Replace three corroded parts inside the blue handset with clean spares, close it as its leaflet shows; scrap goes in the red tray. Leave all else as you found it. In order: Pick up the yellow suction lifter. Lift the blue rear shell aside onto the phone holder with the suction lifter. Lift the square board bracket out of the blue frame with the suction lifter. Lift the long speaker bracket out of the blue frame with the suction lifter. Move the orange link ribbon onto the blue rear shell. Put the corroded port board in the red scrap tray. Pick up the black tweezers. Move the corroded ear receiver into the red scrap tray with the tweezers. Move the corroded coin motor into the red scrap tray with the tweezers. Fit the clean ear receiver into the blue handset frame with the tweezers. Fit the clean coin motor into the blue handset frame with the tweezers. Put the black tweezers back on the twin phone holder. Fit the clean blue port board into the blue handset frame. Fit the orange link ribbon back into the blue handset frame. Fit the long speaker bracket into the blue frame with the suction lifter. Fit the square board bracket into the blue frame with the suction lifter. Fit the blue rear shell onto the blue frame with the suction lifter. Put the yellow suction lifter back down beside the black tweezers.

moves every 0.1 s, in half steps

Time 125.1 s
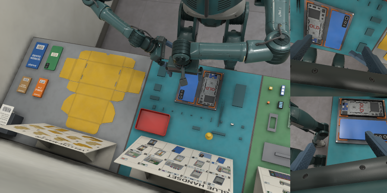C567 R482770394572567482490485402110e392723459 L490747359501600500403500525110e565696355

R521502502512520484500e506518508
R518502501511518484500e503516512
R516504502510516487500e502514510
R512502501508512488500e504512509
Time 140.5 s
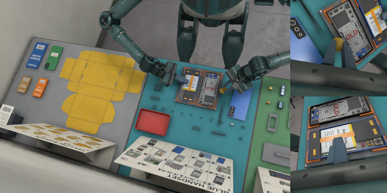C567 R491789371579557476471500404000e403749444 L528782356449586493454480587014e632723376

R497522503 L395494494483500492500
R498522505 L396494494483500492500
L399496495483500492500
L403500497486500493500
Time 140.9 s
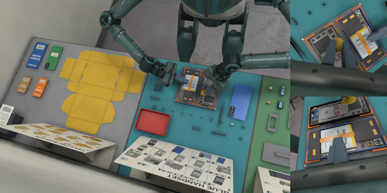C567 R491789371579556476471500404000e404749444 L507781355454587483454493588014e610729363

L411504498489500494500e399510466
L424510501491500495500e415508477
L441516505495500498500e433512488
L453522508497500499500e450516496
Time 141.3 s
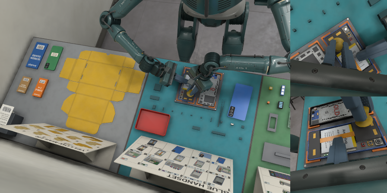C567 R491789371579556476471500404000e404749445 L494783355457587478454499589014e592731358

L474516505
L490506502
hold
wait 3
L500502496
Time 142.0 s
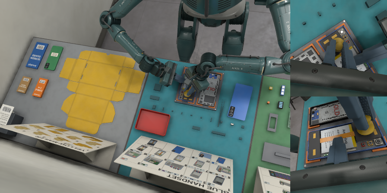C567 R491789371579556476471500404000e404749445 L490784356457587478454500589014e588733358

hold
hold
hold
L500508500503500497500
L500516500507500490500
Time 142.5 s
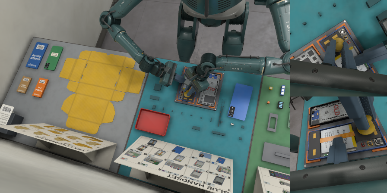C567 R491789371579556476471500404000e404749445 L490785356457588478454499589014e588733358

L500520500508500488500
L500518500509500490500
L500512500506500493500
hold
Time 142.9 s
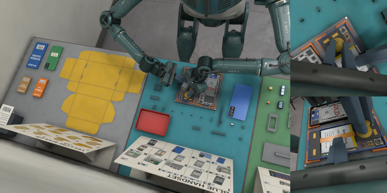C567 R491789371579556476471500404000e404749445 L490788356463591483454498589014e585733357

R497522503 L500498500
L500490500
L500482500
L500480500
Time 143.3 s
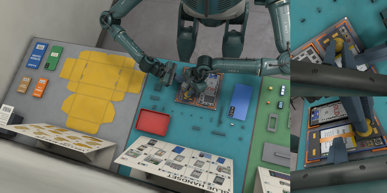C567 R491789371579556476471500404000e404749445 L490786356464592483454498589014e585732357

L499490498
hold
hold
L499500498
L499500494
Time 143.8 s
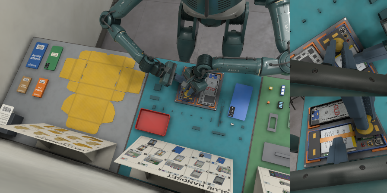C567 R491789371579556476471500404000e404749445 L490784356464592483453498588014e585731357

L495496469
L491492441
L484498415
L479508400e473490494
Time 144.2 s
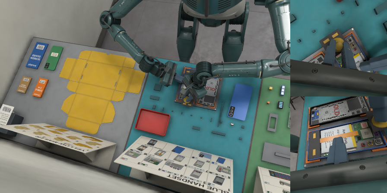C567 R491789371579556476471500404000e404749445 L489783348464592483453498588014e583729356

L476514392e465492496
L477518394e458498499
L484526420e464506503
L490536452
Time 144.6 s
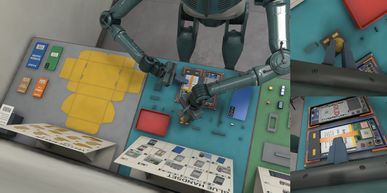C567 R491789371579556476471500404000e404749445 L484787325464592483454498589014e575729356

L496540480
L500536496501500502500
L502522499511500506500
L503512497525500511500
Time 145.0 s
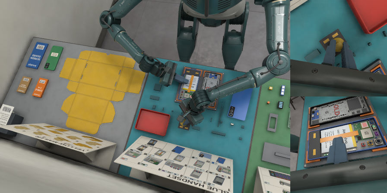C567 R491789371579556476471500404000e404749445 L483792323462591485454495589014e574732357

L505512496531500515500
L505512496533500514500
L505512496533500514500
L505514496533500514500
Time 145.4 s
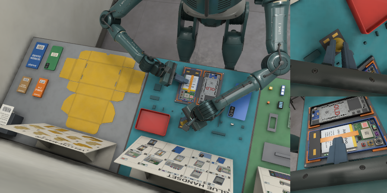C567 R491789371579556476471500404000e404749445 L484791322452588504456472585014e574735358

L501510497519500509500
L502508499507500501500
L501492502
L502476505501498497500
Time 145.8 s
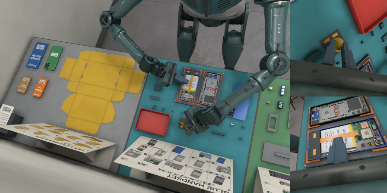C567 R491789371579556476471500404000e404749445 L484791322449585511457463582014e574736358

L511464519496494495500
L521468537490492493500e553480492
L531476560484488489500e567474492
L539482577483484486500e566476497
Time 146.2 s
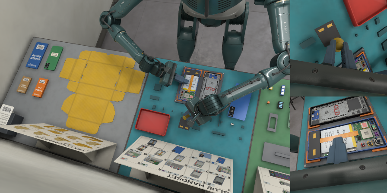C567 R491789371579556476471500404000e404749445 L488784329452588502450471582014e584732357

L546486589479480483500
L548490593479478483500
L543492597480474485500
L537494597485468485500
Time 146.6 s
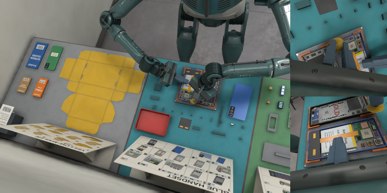C567 R491789371579556476471500404000e404749445 L498781349464591482436490576014e593729357

L529498599490460487500
L521500600494454492500
L510502596496450495500e433530501
L503506591499450498500
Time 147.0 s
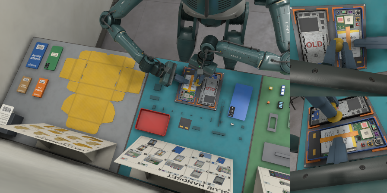C567 R491789371579556476471500404000e404749445 L503781369477592467415498553014e584733358

L490510575500458500500
L481514561500468500500
L470518542500480500500
L466520526502490499500
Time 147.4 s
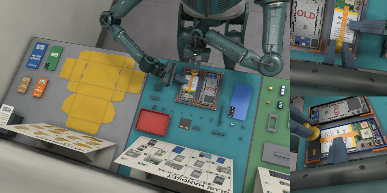C567 R491789371579556476471500404000e404749445 L501782382485591462405498532014e569741361

L474512511
hold
L498502501
L500502500
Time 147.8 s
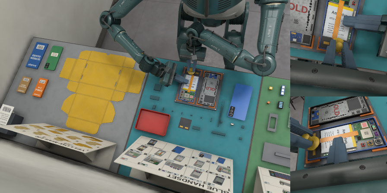C567 R491789371579556476471500404000e404749445 L497784384487592462404498530014e565742362

hold
hold
L499508498
L498516496
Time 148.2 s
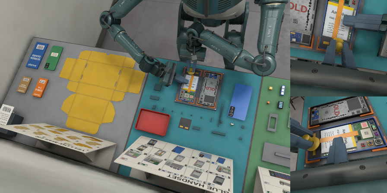C567 R491789371579556476471500404000e404749445 L497785384487592462405498530014e566743363

L498520496
L499518498
L499510498
hold
